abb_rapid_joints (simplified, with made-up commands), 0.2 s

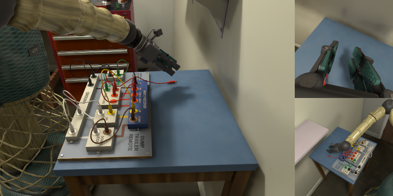R joints 113 26 62 119 45 54 93, 749 80 99, 69 29 -66, 39 -92 1, 36. Torso joints 511. Camera 850 -690 493, -21 79 -58, 97 23 -3
MoveAbsJ [112.8,26.0,61.7,119.1,45.0,54.1,92.5], v10, fine, tool0;
g_MoveTo 36.1;
Set_torso [510.8];

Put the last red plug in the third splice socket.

MoveAbsJ [108.1,24.0,61.9,118.9,35.8,56.1,97.6], v300, fine, tool0;
